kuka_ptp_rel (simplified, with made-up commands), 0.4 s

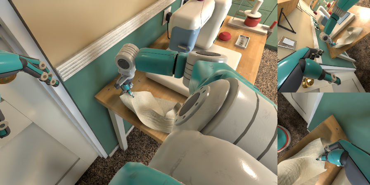R joints 23 63 -29 92 63 -79 19, 285 -305 834, -54 4 -84, 84 -6 -54, 0, tips 9 24 84, 17 31 82, 3 32 85, -6 27 40, -14 27 36. L joints 92 13 -53 115 87 -91 26, 247 -67 1109, 0 0 -100, -26 97 0, 63, tips 10 8 81, 14 -69 82, 3 -70 83, -8 -70 80, -19 -69 68. Torso joints 374. Head -55 52. Camera 81 -64 1257, 35 -50 -79, -82 -57 0

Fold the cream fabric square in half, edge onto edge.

R: PTP_REL {A1 2.58, A2 -3.63, A3 -3.44, A4 0.69, A5 -2.38, A6 0.47, A7 -9.62}
